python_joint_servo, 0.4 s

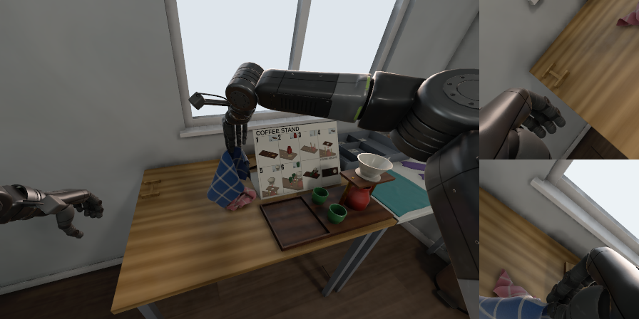R joints 124 21 -107 80 88 -66 56, 603 -57 1082, 0 0 -100, 99 10 0, 0, tips 14 40 124, 21 51 126, 5 50 125, -12 47 122, -28 49 110. L joints 91 77 -81 115 74 -63 30, 476 333 952, 0 0 -100, -98 20 0, 44, tips 15 -17 124, 21 -77 126, 4 -76 126, -12 -77 122, -27 -79 109. Torso joints 245. Base. Camera 125 -11 1353, 82 -13 -55, -14 -99 1
right.servo_j([2.170, 0.359, -1.873, 1.394, 1.537, -1.156, 0.972])
right.gripper.move(0.000)
right.move_thumb(0.014, 0.040, 0.124)
right.move_index(0.021, 0.051, 0.126)
right.move_middle(0.005, 0.050, 0.125)
right.move_ring(-0.012, 0.047, 0.122)
right.move_little(-0.028, 0.049, 0.110)
left.servo_j([1.588, 1.344, -1.406, 2.013, 1.291, -1.098, 0.526])
left.gripper.move(0.044)
left.move_thumb(0.015, -0.017, 0.124)
left.move_index(0.021, -0.077, 0.126)
left.move_middle(0.004, -0.076, 0.126)
left.move_ring(-0.012, -0.077, 0.122)
left.move_little(-0.027, -0.079, 0.109)
torso.move(0.245)
base.move(0.000, 0.000, 0.000)

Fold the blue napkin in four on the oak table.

right.servo_j([2.173, 0.136, -1.853, 1.306, 1.541, -1.211, 1.130])
right.move_thumb(0.019, 0.069, 0.110)
right.move_index(0.019, 0.032, 0.117)
right.move_middle(0.005, 0.042, 0.120)
left.servo_j([1.587, 1.343, -1.407, 2.013, 1.290, -1.098, 0.527])
left.gripper.move(0.045)
left.move_thumb(0.015, -0.016, 0.124)
